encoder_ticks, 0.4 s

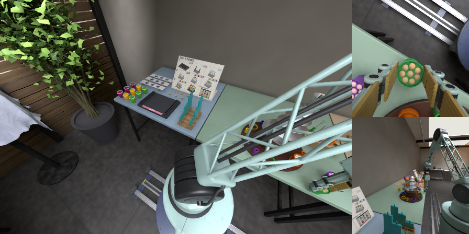R joints 148 30 125 -1 25 -81, -482 -318 832, 0 0 -100, 91 41 0, 50. Torso joints 14. Base. Camera 20 141 1443, 35 -59 -73, -86 -51 0
3732,2393,3472,2042,2327,1121,50,14,0,0,2048

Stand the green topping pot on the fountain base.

3663,2314,3522,2039,2358,1315,47,14,0,0,2048
